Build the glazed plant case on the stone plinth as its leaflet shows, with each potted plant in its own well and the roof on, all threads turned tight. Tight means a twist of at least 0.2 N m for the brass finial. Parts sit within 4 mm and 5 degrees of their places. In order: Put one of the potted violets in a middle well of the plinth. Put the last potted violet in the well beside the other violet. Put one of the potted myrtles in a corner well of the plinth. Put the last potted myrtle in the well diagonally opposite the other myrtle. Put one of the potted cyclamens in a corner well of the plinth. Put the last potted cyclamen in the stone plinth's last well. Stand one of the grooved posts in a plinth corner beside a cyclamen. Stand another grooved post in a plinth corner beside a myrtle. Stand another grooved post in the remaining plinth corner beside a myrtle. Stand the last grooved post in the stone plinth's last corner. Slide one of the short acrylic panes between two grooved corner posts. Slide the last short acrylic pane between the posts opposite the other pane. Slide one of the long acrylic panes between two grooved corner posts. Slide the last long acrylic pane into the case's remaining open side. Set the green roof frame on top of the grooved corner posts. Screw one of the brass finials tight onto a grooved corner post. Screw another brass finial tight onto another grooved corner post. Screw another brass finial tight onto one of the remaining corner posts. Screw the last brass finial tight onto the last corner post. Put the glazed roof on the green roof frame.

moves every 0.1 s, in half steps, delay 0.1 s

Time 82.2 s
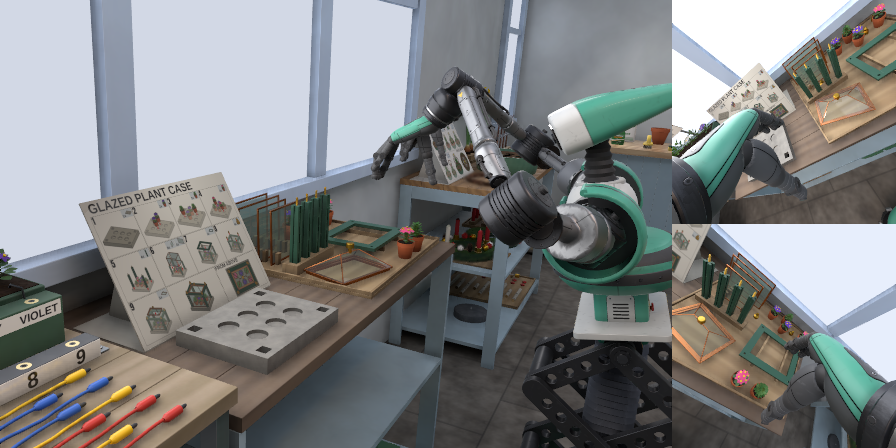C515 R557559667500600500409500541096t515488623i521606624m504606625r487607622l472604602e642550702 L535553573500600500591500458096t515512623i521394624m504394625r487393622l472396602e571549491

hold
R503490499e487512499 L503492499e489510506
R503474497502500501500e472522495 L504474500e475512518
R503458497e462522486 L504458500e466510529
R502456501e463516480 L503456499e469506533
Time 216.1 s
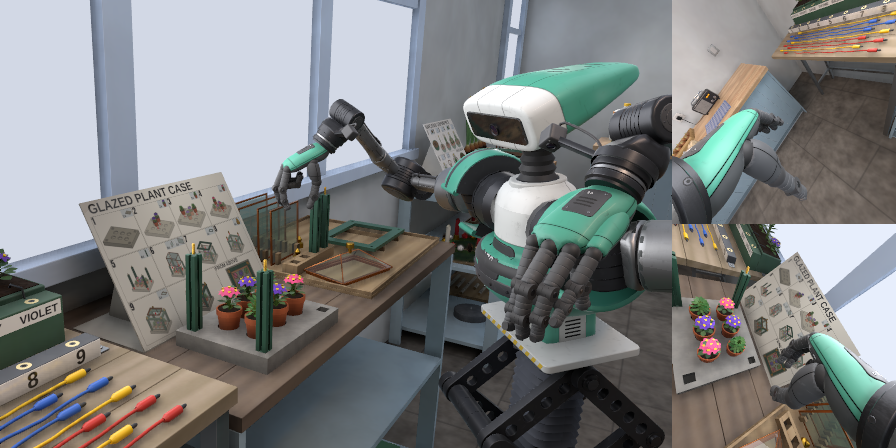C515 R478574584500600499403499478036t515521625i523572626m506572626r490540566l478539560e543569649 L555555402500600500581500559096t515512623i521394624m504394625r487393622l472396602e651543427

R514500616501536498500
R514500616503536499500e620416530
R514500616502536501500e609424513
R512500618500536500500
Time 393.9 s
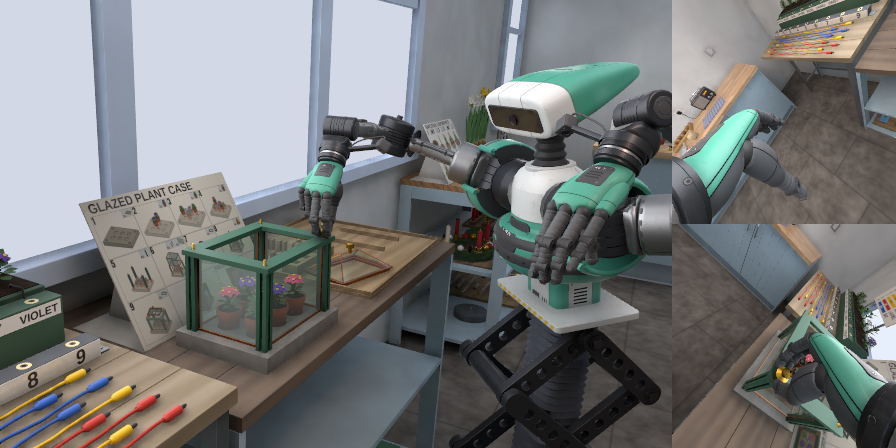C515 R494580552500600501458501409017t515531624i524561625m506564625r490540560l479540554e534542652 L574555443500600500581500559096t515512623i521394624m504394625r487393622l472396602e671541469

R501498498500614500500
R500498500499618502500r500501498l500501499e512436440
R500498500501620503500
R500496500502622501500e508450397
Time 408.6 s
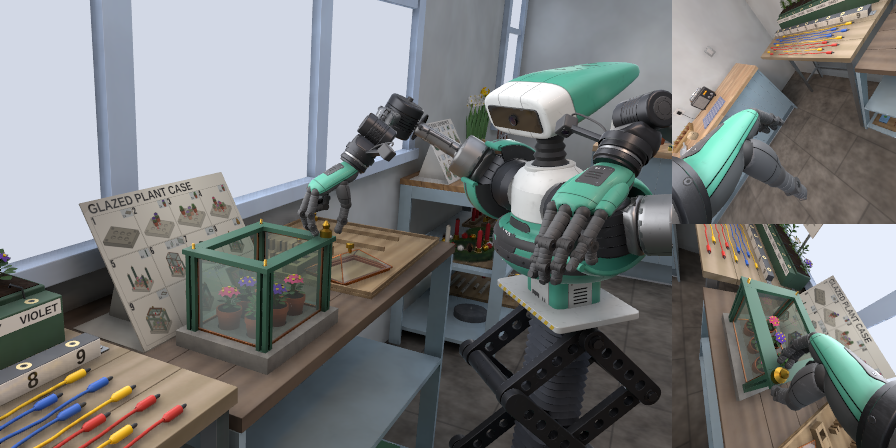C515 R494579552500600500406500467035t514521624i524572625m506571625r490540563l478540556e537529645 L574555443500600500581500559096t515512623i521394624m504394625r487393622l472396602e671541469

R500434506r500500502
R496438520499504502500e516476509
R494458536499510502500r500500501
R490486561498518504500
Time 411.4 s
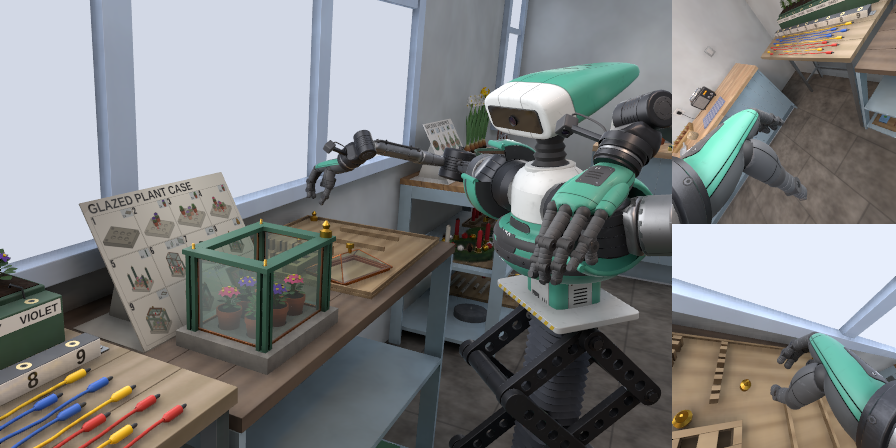C515 R485592683473596503442482579034t515522624i524571626m507571625r490540566l479539560e588567700 L574555443500600500581500559096t515512623i521394624m504394625r487393622l472396602e671541469

R505524613497532507500
R507526613497532507500
R504522614497532507500
R504522614498532506500e504506500
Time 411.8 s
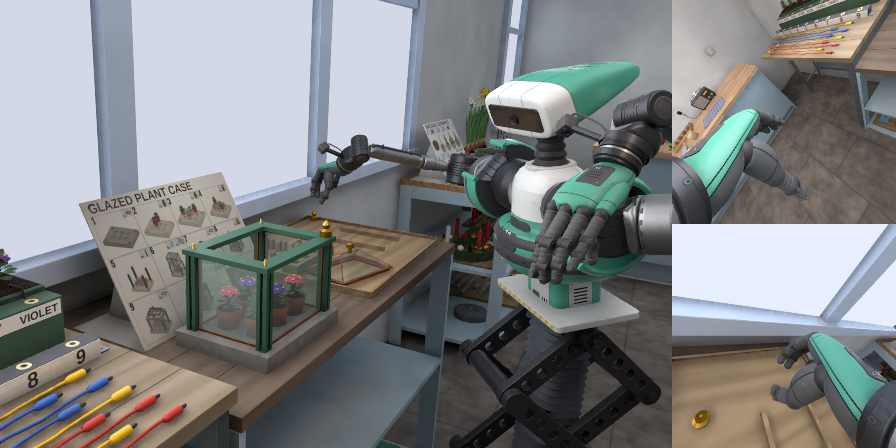C515 R486597706470595507461482590034t515522624i524571626m507571625r490540566l479539560e592571700 L574555443500600500581500559096t515512623i521394624m504394625r487393622l472396602e671541469

R505522613498532506500e498504499
R505524613497532507500e489496500
R503522612497532507500e483490499
R503522607498530506500
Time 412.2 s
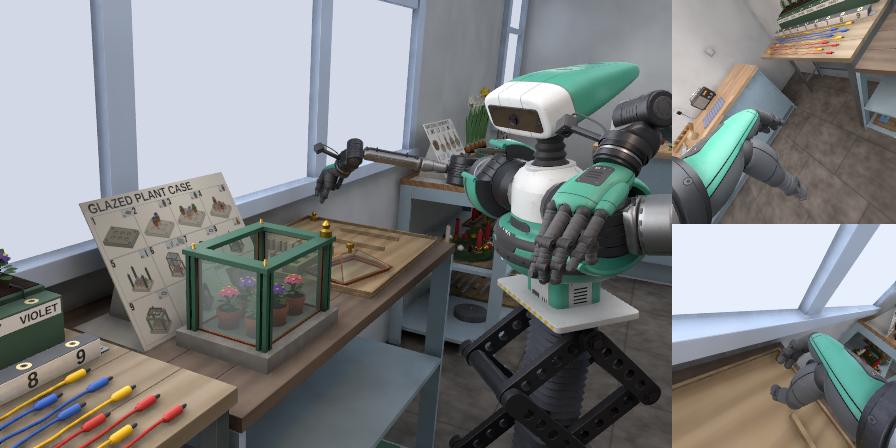C515 R487601729468594511483483597034t515522624i524571626m507571625r490540566l479539560e592571700 L574555443500600500581500559096t515512623i521394624m504394625r487393622l472396602e671541469

R502518600500528506500
R502516583500524504500
R502510562500518504500
R501504535501512503500
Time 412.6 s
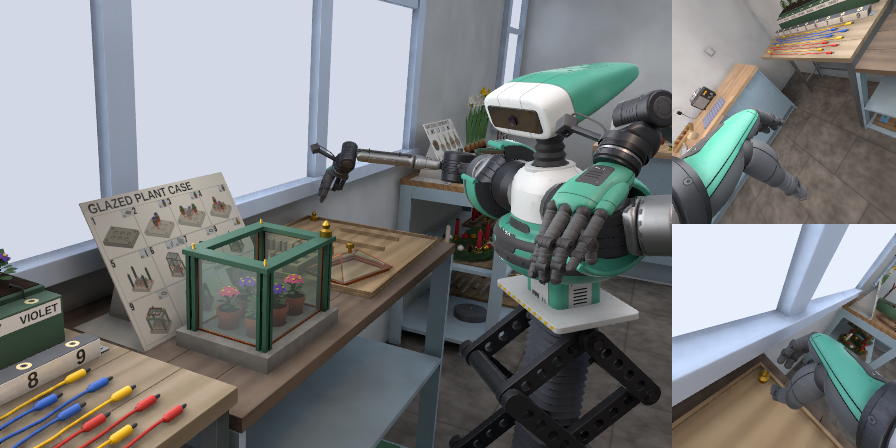C515 R487606749467593515502485599034t515522624i524571626m507571625r490540566l479539560e587568700 L574555443500600500581500559096t515512623i521394624m504394625r487393622l472396602e671541469

R500502515
hold
R500500500500500500500
hold
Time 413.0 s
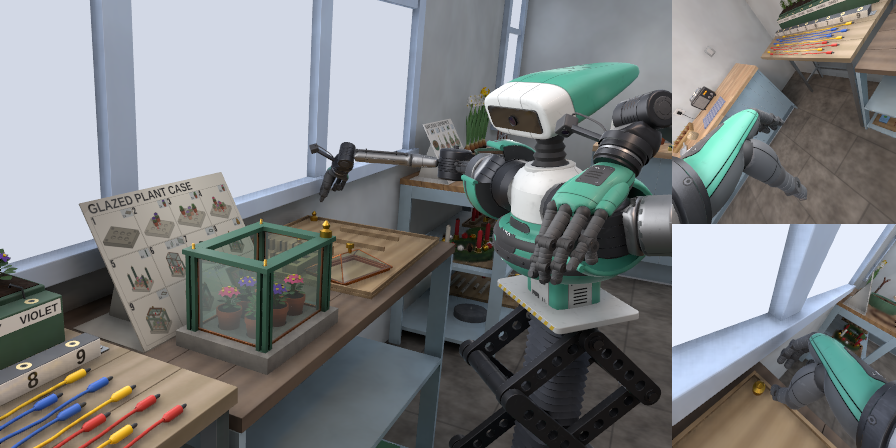C515 R487606754467593517508484598034t515522624i524571626m507571625r490540566l479539560e585566699 L574555443500600500581500559096t515512623i521394624m504394625r487393622l472396602e671541469

hold
R491516501
R484534502
R480544502
R481544503
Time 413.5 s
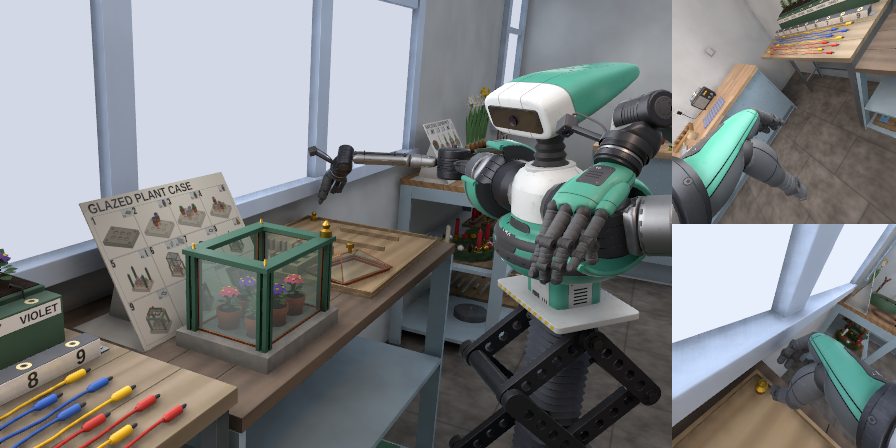C515 R486609754467593517508484598034t515522624i524571626m507571625r490540566l479539560e583565699 L574555443500600500581500559096t515512623i521394624m504394625r487393622l472396602e671541469

R484538502499498502500
R487532501
R489528500
R491524501
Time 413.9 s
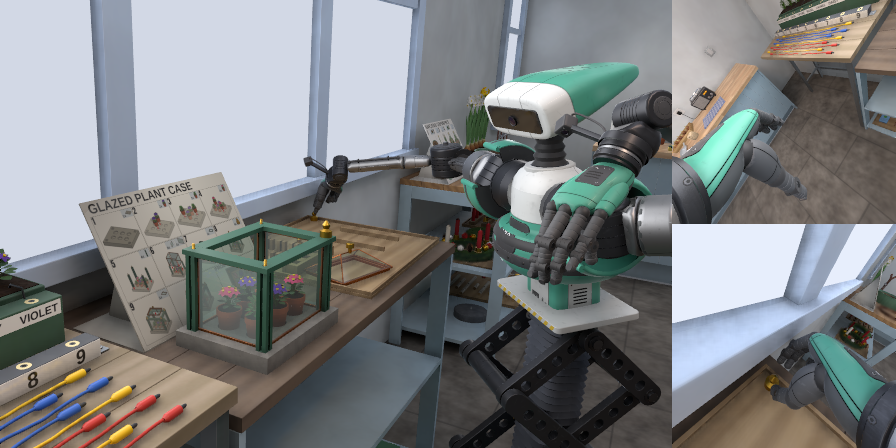C515 R482618755467593516507485599034t515522624i524571626m507571625r490540566l479539560e579563698 L574555443500600500581500559096t515512623i521394624m504394625r487393622l472396602e671541469

R496516500
R497506501
hold
hold
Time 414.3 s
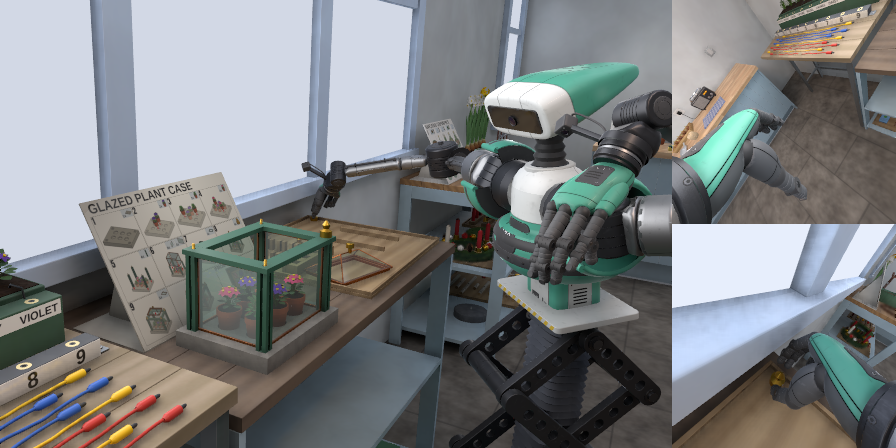C515 R481621755467593516507485599034t515522624i524571626m507571625r490540566l479539560e576563697 L574555443500600500581500559096t515512623i521394624m504394625r487393622l472396602e671541469

hold
Rt500505500i500494500m500495500
Rt500511500i500488500m500489500
Rt500511500i500488500m500488500
Rt500504500i500493500m500495500
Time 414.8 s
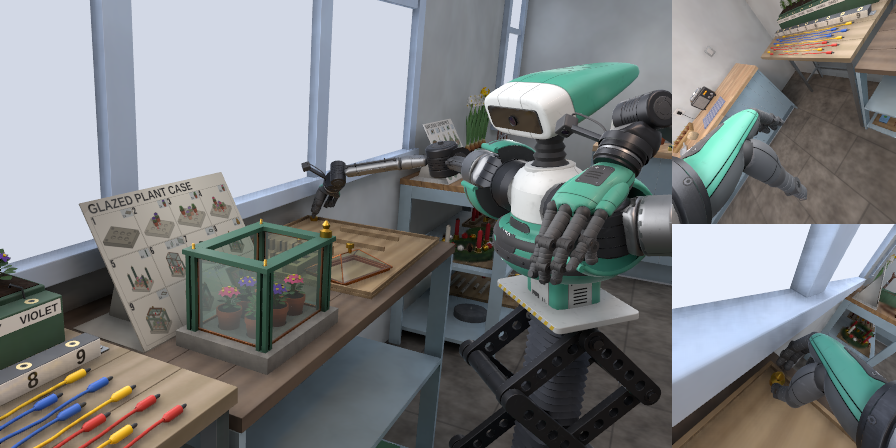C515 R481621755467593516507485599023t515527624i524565626m507566625r490540566l479539560e576563697 L574555443500600500581500559096t515512623i521394624m504394625r487393622l472396602e671541469

Rt500504500m500497500
Rt500503499i500497499m500499499
Rt501510497i499494498m499495498r500500498l500501498
Rt502516494i498491497m499493497r500500497l501500497
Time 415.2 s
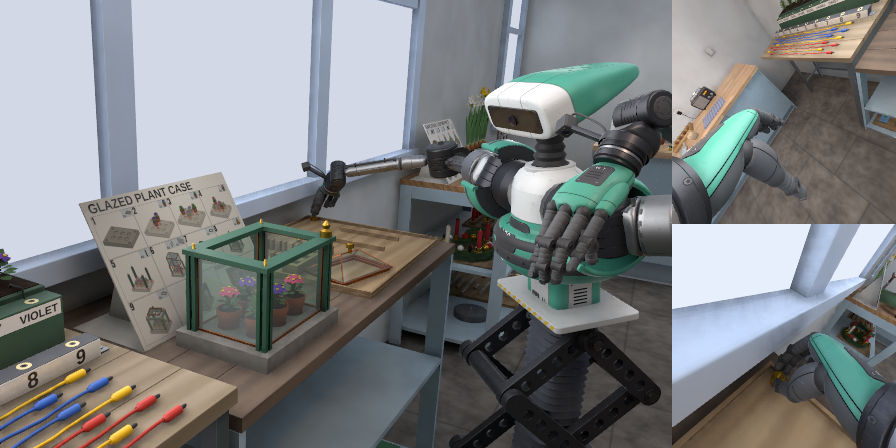C515 R481621755466593516507485599011t515532625i524558626m507559625r490540566l479539560e576563697 L574555443500600500581500559096t515512623i521394624m504394625r487393622l472396602e671541469

Rl501500497
Rt502516494i498491496m500493497r500500497l501500497
Rt501515495r500500497
Ri499491497r500500497l500500498
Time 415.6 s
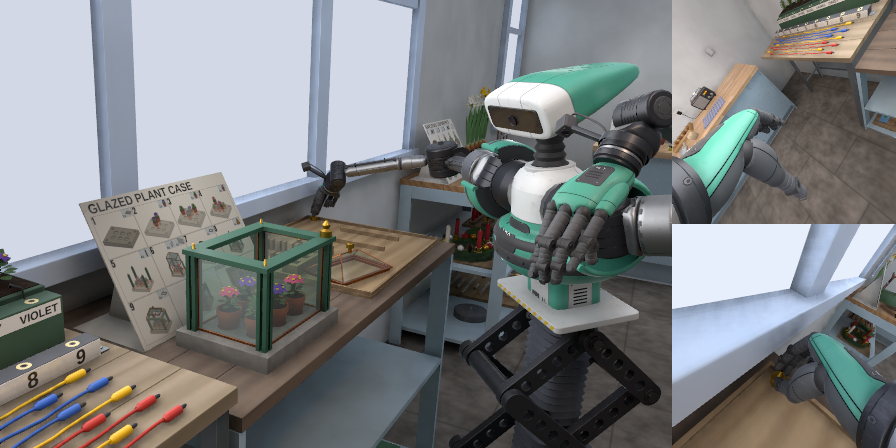C515 R481621755466593516507485599007t515535624i523557625m506557624r490540562l479539556e576563697 L574555443500600500581500559096t515512623i521394624m504394625r487393622l472396602e671541469

Rr500500497l500500498
R503496499
R507482499t501514495i498493497m500495498r499501498l500501498
R513466499t501512496r499501498
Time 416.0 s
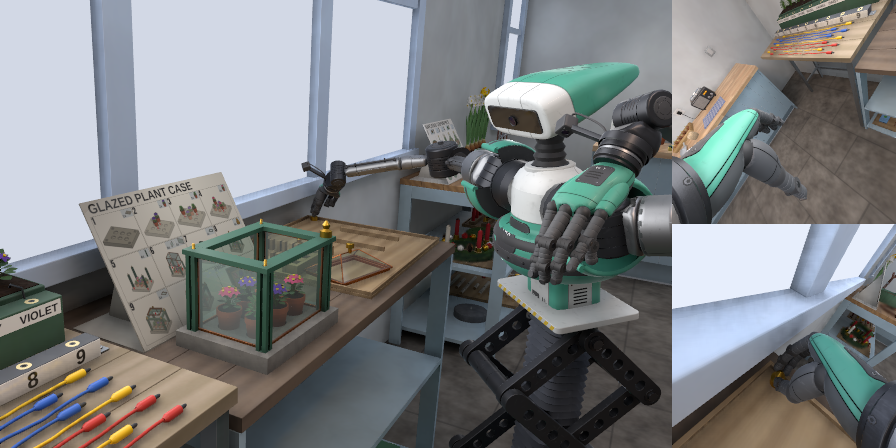C515 R481621755467593516507485599007t515535624i524556625m506557624r491540559l479539553e576563697 L574555443500600500581500559096t515512623i521394624m504394625r487393622l472396602e671541469

R518450499t501511497i498494498
R522442500m499496498r500501499l500501499
R520438500
R516438498t501510497r500501499l500501499
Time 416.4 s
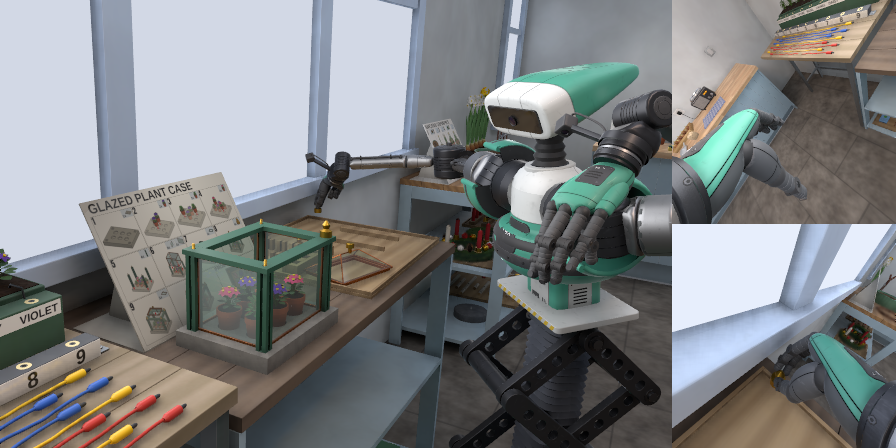C515 R484612755466593517507485599007t515535624i524557625m506557624r490541557l479540552e582565699 L574555443500600500581500559096t515512623i521394624m504394625r487393622l472396602e671541469

R509444493500494500500r500501499
R503452488500488500500t501509497r500501499
R498468480500476500500
R494480474500468500500i499494498m500497499
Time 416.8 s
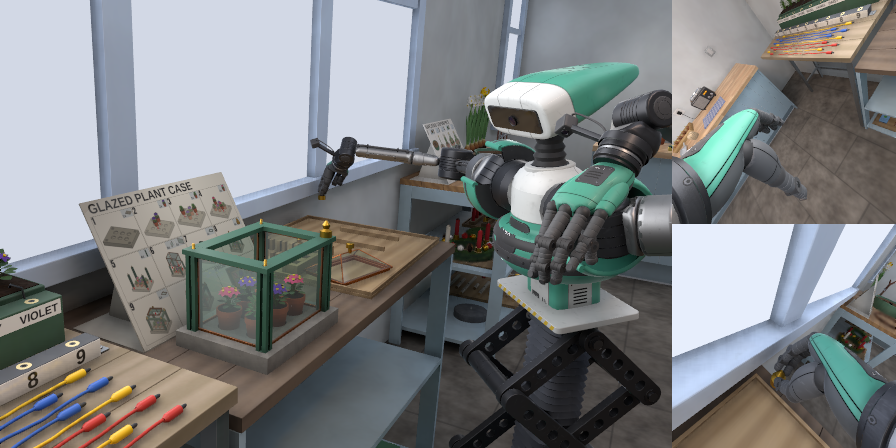C515 R487601753466593515503485599007t515535624i524557625m506557624r490542556l478541551e586566700 L574555443500600500581500559096t515512623i521394624m504394625r487393622l472396602e671541469

R493488469500462500500
R493488469500460500500
R493488469500460500500m500496498
R493488469500460500500
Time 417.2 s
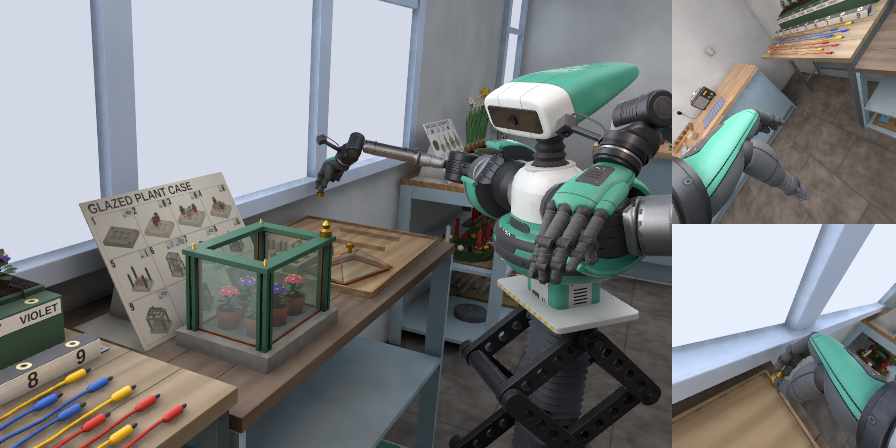C515 R485598747464593507479485597007t514535624i524557625m506557625r490543556l478541551e592569700 L574555443500600500581500559096t515512623i521394624m504394625r487393622l472396602e671541469

R492490466500460500500
R494490467500460500500
R493488469499460502500
R493488469499462502500
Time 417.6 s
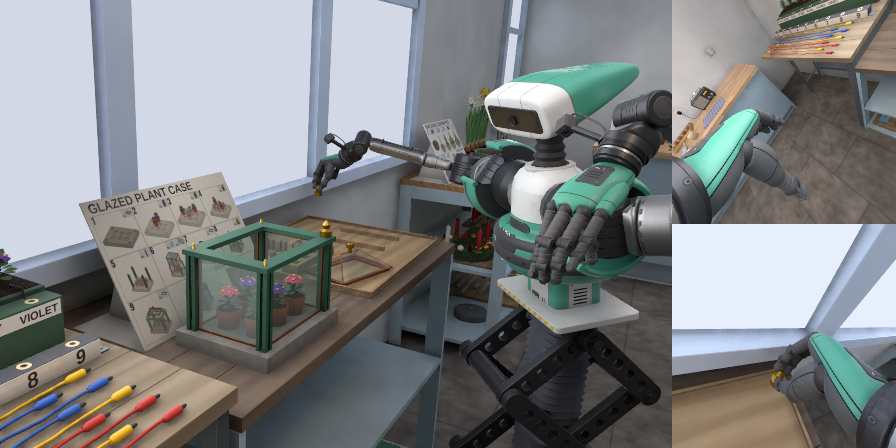C515 R484596740464593497453485587007t514535624i524557625m506557624r490543556l478541551e596571700 L574555443500600500581500559096t515512623i521394624m504394625r487393622l472396602e671541469

R492488468500462500500
R492490468498460499500
R492488468498460499500e492506499
R493488469500460500500
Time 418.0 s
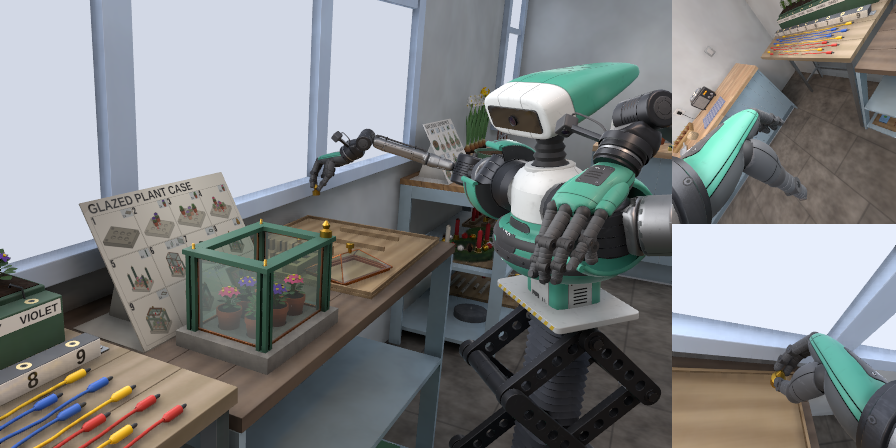C515 R482594734466593487432485572007t514535624i524557625m506557624r490543556l478541551e597571700 L574555443500600500581500559096t515512623i521394624m504394625r487393622l472396602e671541469

R492488468500460500500
R492492468500460500500
R492490466498460499500
R492490466500460500500
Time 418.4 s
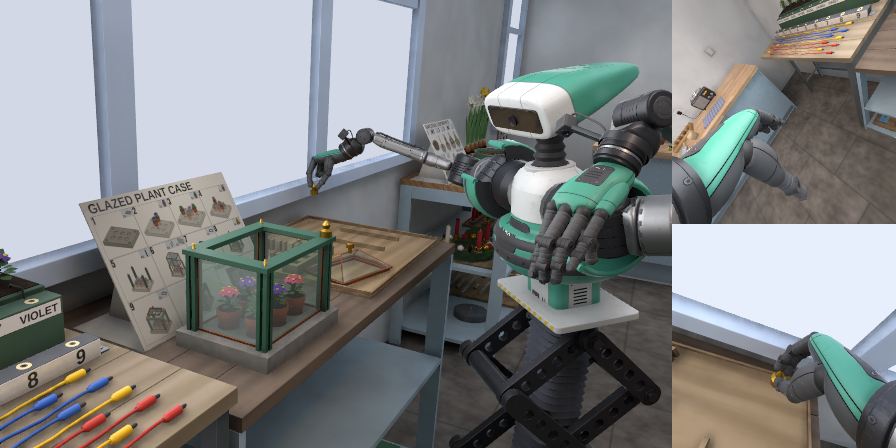C515 R481592727471593478415485550007t514535624i524557625m506557624r490543556l478541551e594571700 L574555443500600500581500559096t515512623i521394624m504394625r487393622l472396602e671541469

R492488468500460500500
R491490470499462502500
R494498474497470501500
R495510481500476500500
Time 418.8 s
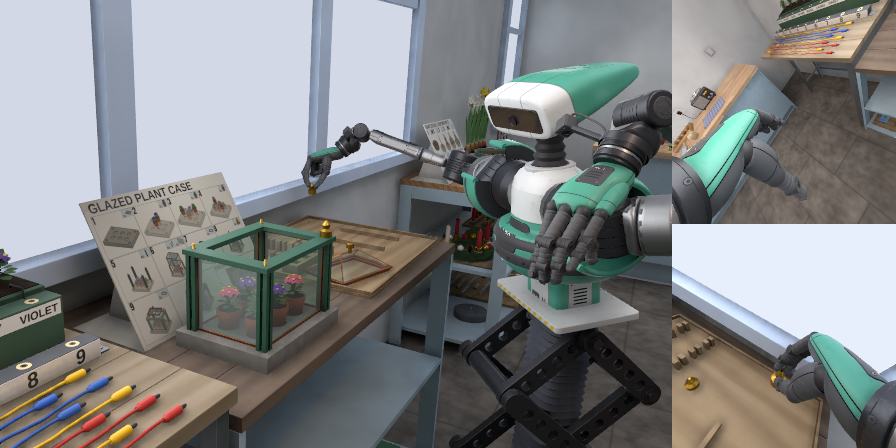C515 R479590720478593471404486525007t514535624i524557625m506557624r490543556l478541551e590569700 L574555443500600500581500559096t515512623i521394624m504394625r487393622l472396602e671541469

R498522488500486500500i498493498
R500530496
R503522499
R502508501
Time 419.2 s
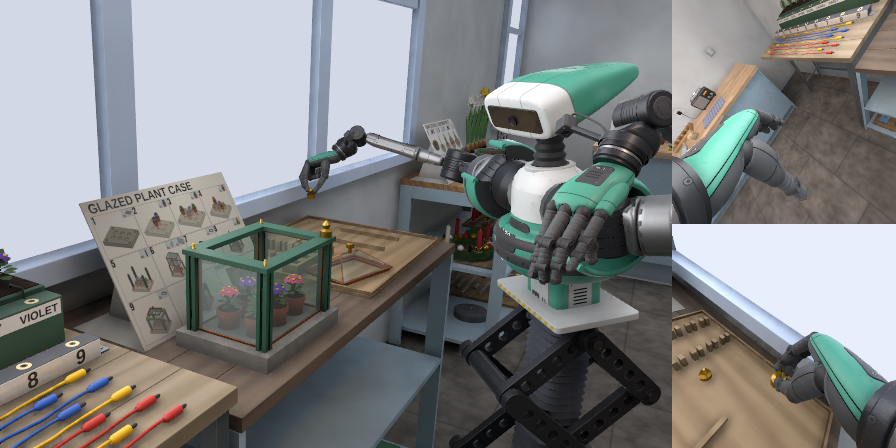C515 R479594717482593468402486514007t514534624i524556626m506557624r490543556l478541551e589568700 L574555443500600500581500559096t515512623i521394624m504394625r487393622l472396602e671541469

Rt501508498i499494497m501497499
hold
hold
R500494500 L500496500
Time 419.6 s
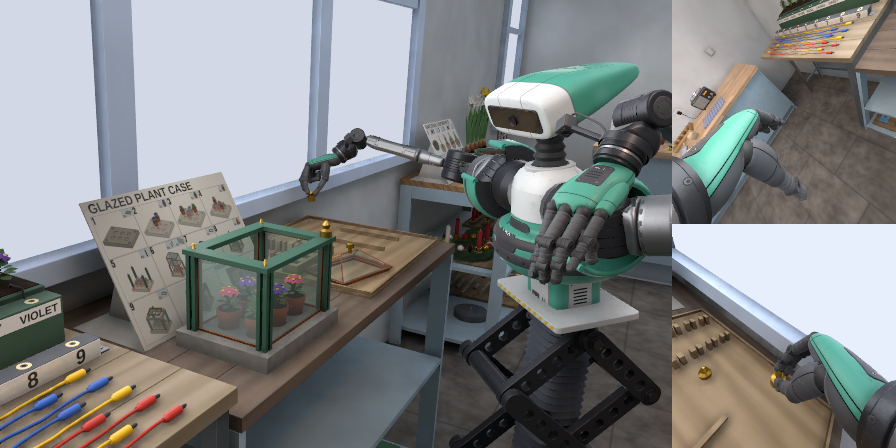C515 R479595717481593468402485515008t514534624i524556625m506557625r490543556l478541551e589568700 L574555443500600500581500559096t515512623i521394624m504394625r487393622l472396602e671541469

R501484503t502510497e502476501 L502486501e503488499
R501468503e506452502 L504470502e506474496
R502452501e507434503 L504456500499500502500e507458494
R503442499i498494498e506430502 L504448500e504452491
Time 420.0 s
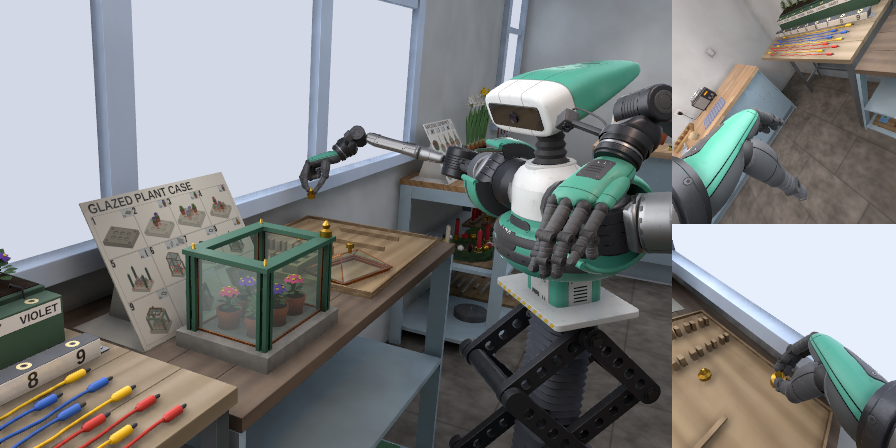C515 R479592718482593468402486515008t514534624i524556625m507557625r490543556l478541551e589564700 L574552443500600500581500559096t515512623i521394624m504394625r487393622l472396602e671539469

R502438501502500501500e504432502 L503444499e502448490
R500444500e504436502 L500446500e499448491
R498450499e502442501 L498452499e501452492
R500456500e502446501 L498456499e501454492
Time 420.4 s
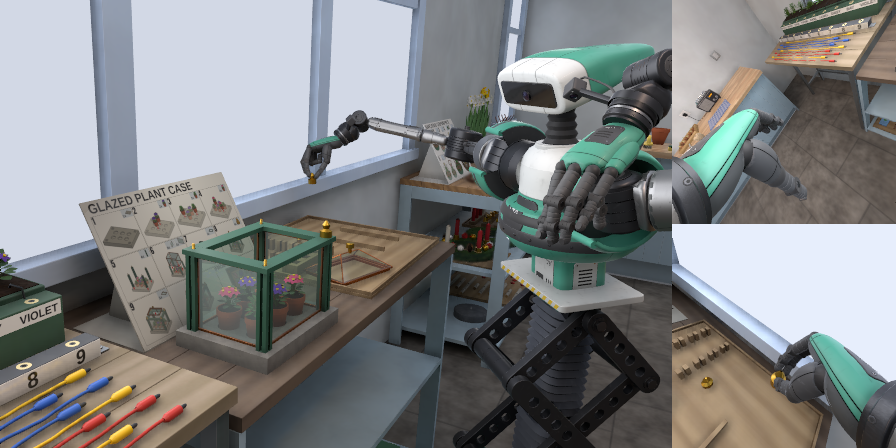C515 R479580718481593469402485514008t514534624i523556625m507557625r490543556l478541551e590550701 L575541443499600500581501559096t515512623i521394624m504394625r487393622l472396602e672529467

R499450502e502444501 L498452499e501452492
R502454501e500444500 L500454500e502450494
R500454500e500446500 L500454500e502450494
R500454500e500446500 L500454500e500452494
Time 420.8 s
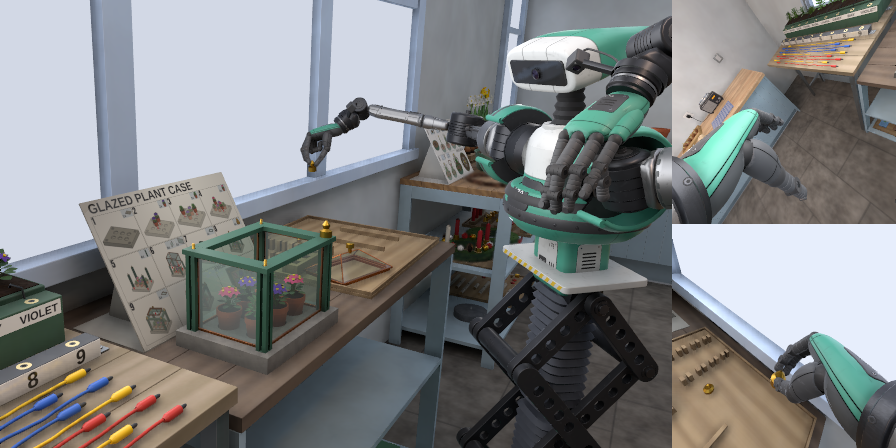C515 R479571718481593468402485514008t514534624i523556625m507557625r490543556l478541551e590539701 L575532443499600500581501559096t515512623i521394624m504394625r487393622l472396602e672519466

R498450499e498444499 L498452499e499450493
R498452499e498446499 L498452499e500448496
R498456499e498448499 L498458499e502448496
R500468500e500450500 L498468499501500498500e504452500
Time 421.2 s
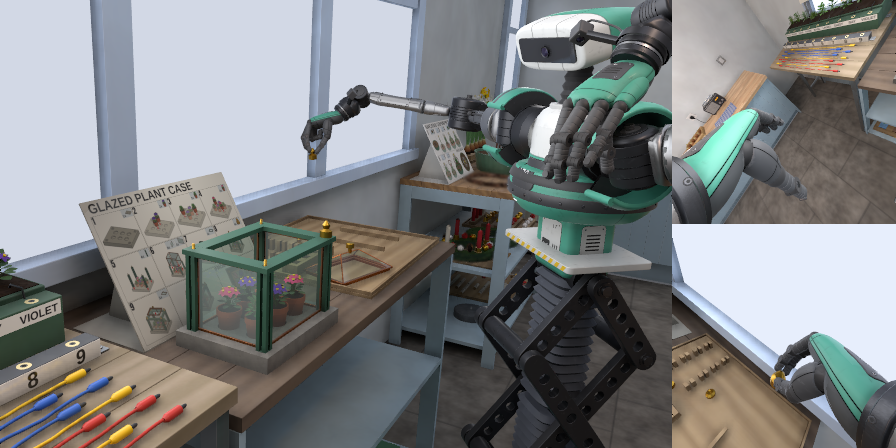C515 R479562718481593468402485514008t514534624i523556625m507557625r490543556l478541551e590528700 L575522443499600500581501559096t515512623i521394624m504394625r487393622l472396602e672509464

R500482500e500466500 L498484499e502468501
R500494500501500498500
hold
hold
